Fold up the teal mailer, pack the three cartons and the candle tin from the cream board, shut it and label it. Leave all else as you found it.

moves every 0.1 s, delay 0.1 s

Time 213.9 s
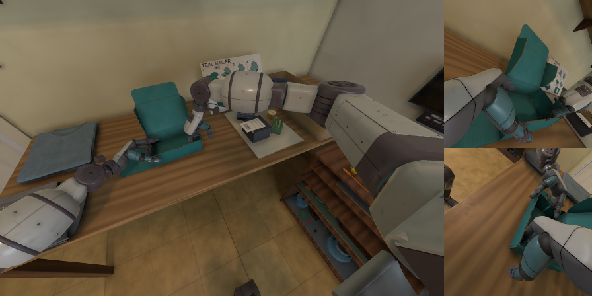C549 R475635379530594518414534461042t522520653i521611655m509555588e585565349 L423633361587536533535501406077t522505653i521370653m508446593e357598210

Rt500503500 Li486495494
Rt500503500i500496500 Li486495494m500498503
Rt500503500i500496500 Li486495494
Rt500503500i500496500 Li487495494
Ri500496500 Li487496494
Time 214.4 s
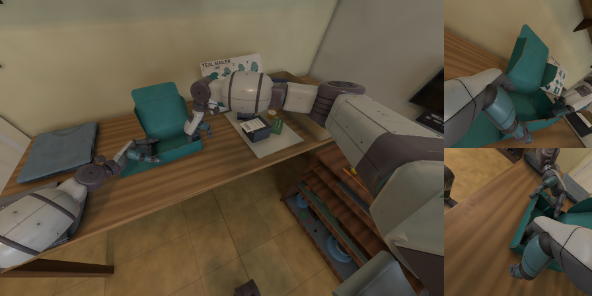C549 R475635379529594517414534461037t522524653i521608655m509555588e585565349 L423633361587536533535501406078t521506653i521370652m509446593e357598210

Rt500503500i501495500 Li487496494m499497503
Rt500503499 Li487496494
Rt500503499i501495500 Li487496494
Rt500503500i500495500 Li487496494
Rt500502500 Li487496494
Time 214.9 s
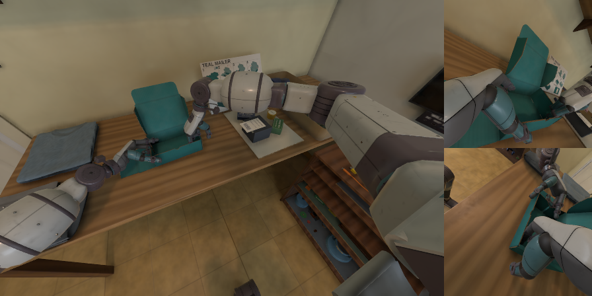C549 R475635379529594517414534461031t522528653i522605655m509555588e585565349 L423633361587536533535501406078t521506653i521370652m508446593e357598210

Rt500502500i500495500 Li487496494
Rt500489501i500493500m500499505 Li487496494
Ri500493500 Li487496494
Ri500493499m500500506 Li487496494
Ri501494499m499501505 Lt502496501i487496494
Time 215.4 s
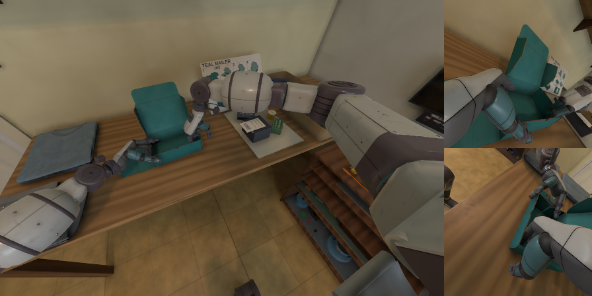C549 R475635379529594517414534461034t522522654i521600655m509553590e585565349 L423633361587536533535501406078t521506653i521370652m508445593e357598210

Rm499502505 Li487496494
Rm499502505 Li487496494
Ri500497500m500502505 Li487496494m500498503
Rt500503499i500499500m500501503 Li487497494
R500507502499500501500t500505499i500500501m500501502 Li487497494
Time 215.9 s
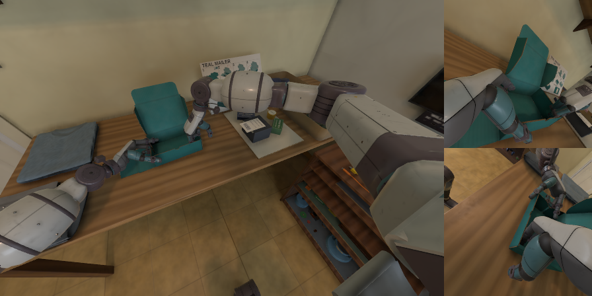C549 R475635379529594518414533461036t522519654i522596654m508554592e586565349 L423633361587536533535501406078t521506653i521370652m509445593e357599210

R500507502498500502500i500501500m500501501 Li487497495
R500507502498500503500t500504500 Li488497495
R499507502498499503500 Li488497495
R499507502498499503500t500503500 Li488496495m499498502
R499506502497500502500t499503500 Li488496495
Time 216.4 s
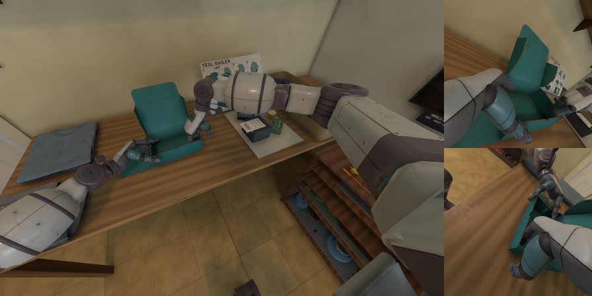C549 R475635379523596516413528460031t522525653i522598654m508554591e588566348 L423633361587536533535501406078t521506653i521370652m509446593e356598210

R499506502497500502500 Li488496495
R499506502498500503500t500503500 Li488496495
R499506502498500503500 Li488496494
R499506502498500503500t500503500 Li488496494
R499506502497500504500 Li488496494
